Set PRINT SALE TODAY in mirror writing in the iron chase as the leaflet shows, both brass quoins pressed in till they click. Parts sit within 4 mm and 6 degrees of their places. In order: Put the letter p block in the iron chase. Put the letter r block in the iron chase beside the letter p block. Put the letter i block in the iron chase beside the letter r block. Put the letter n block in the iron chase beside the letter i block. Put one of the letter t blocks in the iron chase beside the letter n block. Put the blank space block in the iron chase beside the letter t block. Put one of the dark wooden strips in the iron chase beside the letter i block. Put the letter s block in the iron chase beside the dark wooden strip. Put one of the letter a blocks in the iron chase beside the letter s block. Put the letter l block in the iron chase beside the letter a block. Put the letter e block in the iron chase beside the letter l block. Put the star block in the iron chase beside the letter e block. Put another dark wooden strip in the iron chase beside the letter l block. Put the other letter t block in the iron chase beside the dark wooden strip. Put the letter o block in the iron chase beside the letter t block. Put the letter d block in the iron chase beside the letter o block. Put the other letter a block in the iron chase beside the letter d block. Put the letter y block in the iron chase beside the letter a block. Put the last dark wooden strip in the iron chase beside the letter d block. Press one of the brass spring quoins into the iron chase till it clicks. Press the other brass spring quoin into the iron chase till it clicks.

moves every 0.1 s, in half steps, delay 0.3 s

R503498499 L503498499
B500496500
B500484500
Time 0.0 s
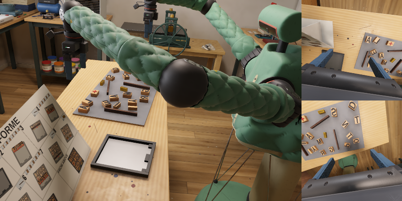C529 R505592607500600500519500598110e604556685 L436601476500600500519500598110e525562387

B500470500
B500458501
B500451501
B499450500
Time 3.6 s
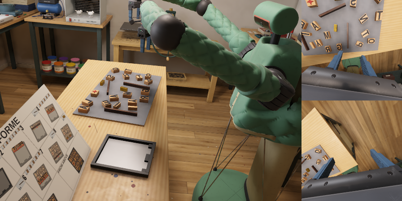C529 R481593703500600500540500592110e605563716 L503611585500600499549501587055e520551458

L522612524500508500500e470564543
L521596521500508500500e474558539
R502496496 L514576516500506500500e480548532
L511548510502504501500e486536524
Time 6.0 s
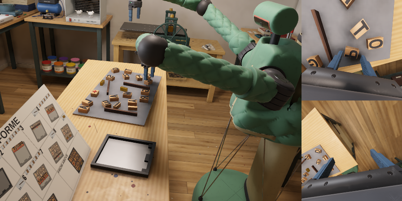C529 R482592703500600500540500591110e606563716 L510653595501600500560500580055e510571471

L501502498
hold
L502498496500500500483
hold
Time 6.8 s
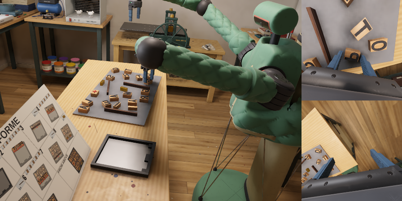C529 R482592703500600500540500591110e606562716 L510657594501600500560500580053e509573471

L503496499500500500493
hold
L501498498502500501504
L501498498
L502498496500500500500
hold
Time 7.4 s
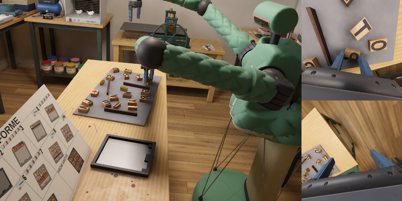C529 R482592703500600500540500591110e606563716 L510657595501600500560500580044e509573471

hold
L503482499
L502464496500498500500
L496440480500490500500e509474486
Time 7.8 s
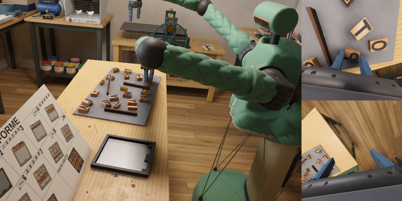C529 R482592703500600500540500591110e606562716 L510657594501600500560500580044e509573471

L492430458500480500500
L484442423500468500500
L475464392500460500500e521490406
L469484376500456500500e526496392
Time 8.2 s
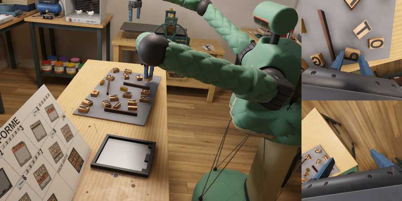C529 R482592703500600500540500592110e606562716 L509649592501600500556500583044e511569469

L469492371500452500500e529502394
L470496374500450500500e532508398
L470498374498448499500e536510399
L472498375498448499500e539512401
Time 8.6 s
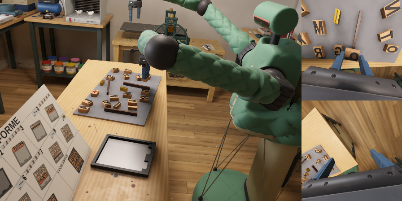C529 R482592702500600500540500592110e606563715 L504643570500600501530499595044e516564449

R503496499 L472496375497448501500e541514407
L470498374499446502500e547514409
L470498374500446500500e549518413
L470496374500446500500e550524415
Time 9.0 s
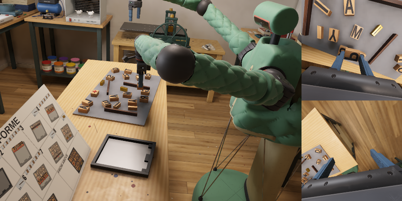C529 R482592703500600500540500591110e606563716 L497642545500600501493499600044e525565425

L471496377498446499500e549526422
L469498371498444499500e554522426
L470498374500446500500e553524432
L472498375499448502500e554526435
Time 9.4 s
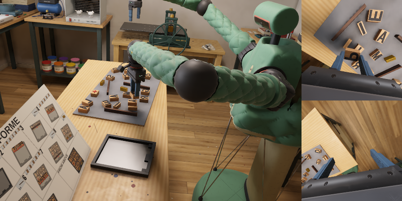C529 R482592703500600500540500591110e606563716 L491642518500600501455500589044e537568404

L470496374497448501500e551530440
L470500374498450499500e548532448
L470502379500452500500e544532455
L471512381499456502500e543530458
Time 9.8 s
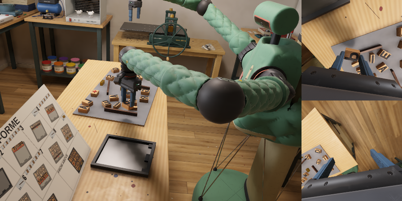C529 R482592703500600500540500591110e606563716 L484643492500600500424500565044e550573387

L476522390497460501500e534530467
L479526410498468499500e525524476
L484526432500476500500
L490520453499484502500
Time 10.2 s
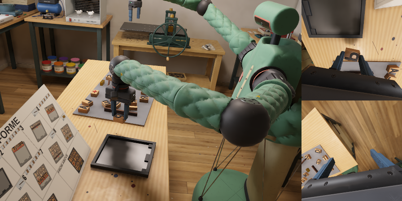C529 R482592702500600500540500591110e606563716 L478645467500600500407500536044e563580375

L494512471499490502500
L499502488
L502498496500498500500
hold
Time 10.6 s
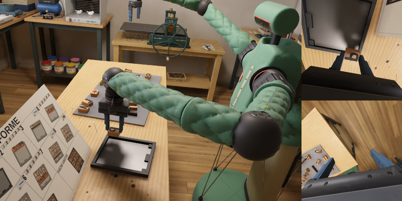C529 R482592702500600500540500591110e606563716 L475650454500600500402500520044e569586370

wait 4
L502496505
hold
hold
hold
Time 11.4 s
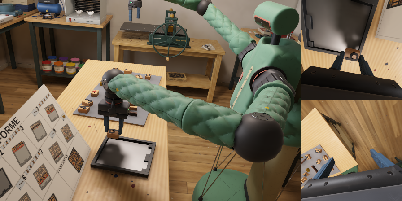C529 R482592702500600500540500591110e606563716 L474651453500600500402500519044e570586369

L502506501500498500500
L500516500
L500522500
L500522500
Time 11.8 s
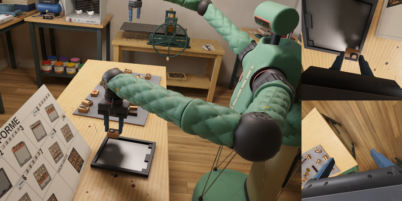C529 R482592702500600500540500591110e606563716 L474651453500600500402500519044e569586369

L502520501
L501516503
L501510503
L500504504
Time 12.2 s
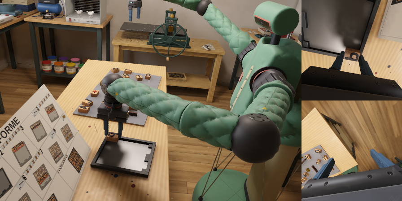C529 R482592702500600500540500591110e606563716 L474656453500600500402500518044e569587369

hold
hold
hold
L502496501500500500500
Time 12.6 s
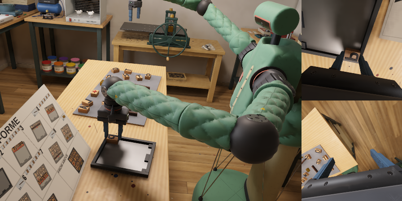C529 R482592702500600500540500592110e606563716 L474658453500600500402501518044e568588370

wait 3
L501496503499500502510
L501496503499500502505
hold
L502498501
hold
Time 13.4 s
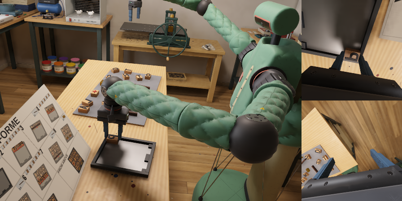C529 R482592702500600500540500591110e606563716 L474658453501600499402501519044e568588370

hold
hold
hold
L502496501
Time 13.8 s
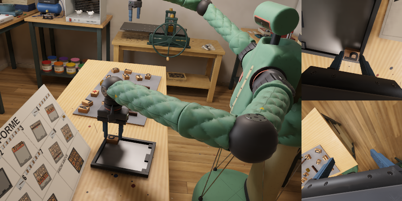C529 R482592702500600500540500591110e606563716 L474658454500600499402500519049e568588370

hold
L503496499
L504496497502498501500
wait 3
L501482503
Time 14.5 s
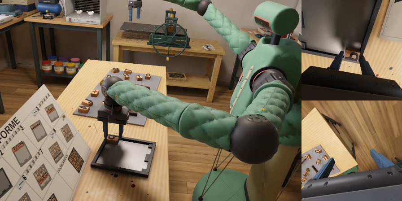C529 R482592702500600500540500591110e606563716 L474658453500600500402500518049e568588370

L501466507500504500500
L504448515500518500500
L512440526500536500506
L519448547500554500500e473474523
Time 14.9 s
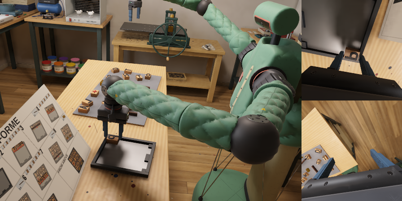C529 R482592702500600500540500591110e606563716 L474656453500600500402500518049e568588369

L524466565500564500500e466472528
L528480574500568500500e459476533
L528490574500568500500e459482533
L528496571500568500500e459486533
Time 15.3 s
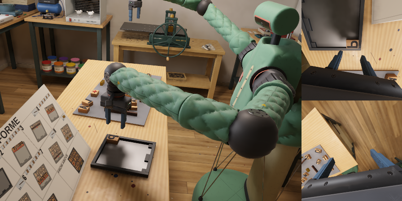C529 R482592702500600500540500591110e606563716 L476646461500600500411500546055e567585371

L527498567500568500500e458488535
L527496567500570500500e458488535
L526496566500568500500e457488537
L525498563501568498500e457490537
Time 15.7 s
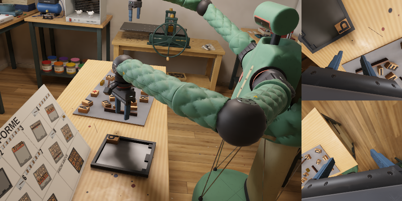C529 R482592703500600500540500591110e605563716 L481645476500600500444500583055e561581376

L525498563501568498500e457492539
L523498562500568500500e459488538
L525498563500570500500e457490542
L525496563502568501500e459492542
